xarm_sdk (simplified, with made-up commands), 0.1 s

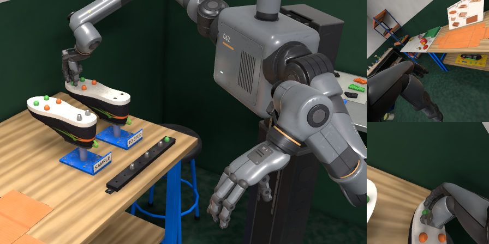R 456 -567 201, 0 0 -100, 20 -98 0, 22, tips 17 27 124, 25 66 125, 6 66 125, -13 40 66. L 413 472 382, 0 0 -100, -100 0 0, 96, tips 17 13 122, 29 -106 123, 6 -107 125, -18 -107 121. Base. Camera 879 1078 978, -42 -77 -49, -89 45 5
right.set_servo_cartesian([456.4, -567.0, 201.2, -180.0, -0.1, 11.7])
right.set_gripper_position(197)
right.move_thumb(16.8, 27.3, 123.8)
right.move_index(25.3, 66.3, 124.6)
right.move_middle(5.6, 65.8, 124.7)
right.move_ring(-13.1, 40.4, 66.5)
left.set_servo_cartesian([412.8, 472.3, 382.2, 179.9, 0.0, -90.0])
left.set_gripper_position(850)
left.move_thumb(16.9, 12.6, 122.0)
left.move_index(29.1, -106.0, 123.5)
left.move_middle(5.6, -106.9, 124.6)
left.move_ring(-18.0, -107.0, 121.0)
base.move(0.0, 0.0, 0.0)

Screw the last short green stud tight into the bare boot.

right.set_servo_cartesian([455.3, -565.8, 197.2, -179.9, -0.3, 38.9])
right.set_gripper_position(108)
right.move_thumb(16.8, 33.3, 123.8)
right.move_index(25.3, 61.3, 124.6)
right.move_middle(5.6, 60.8, 124.7)
right.move_ring(-13.3, 40.3, 66.2)
left.set_servo_cartesian([412.7, 472.0, 382.4, 180.0, 0.0, -90.0])
